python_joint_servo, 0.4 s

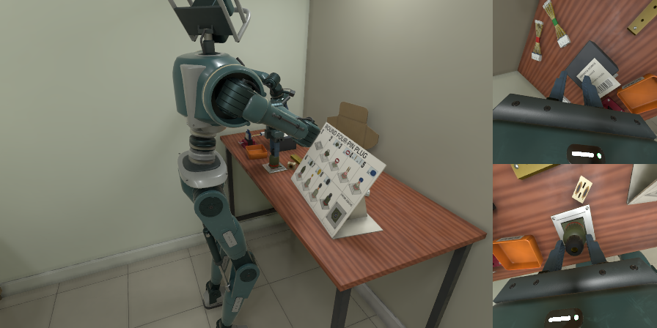R joints 58 -6 -88 87 -122 93 91, 323 121 86, 0 0 -100, -1 -100 0, 41. L joints 78 70 -91 115 -121 69 -13, 470 337 181, 38 10 -92, -82 -41 -39, 30. Torso joints 479. Base. Camera -174 -1050 674, 26 85 -46, 95 -31 -3
right.servo_j([1.011, -0.096, -1.541, 1.512, -2.137, 1.617, 1.593])
right.gripper.move(0.041)
left.servo_j([1.355, 1.226, -1.594, 2.011, -2.111, 1.210, -0.221])
left.gripper.move(0.030)
torso.move(0.479)
base.move(0.000, 0.000, 0.000)

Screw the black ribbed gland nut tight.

right.servo_j([1.022, -0.098, -1.527, 1.529, -2.126, 1.638, 1.612])
right.gripper.move(0.042)
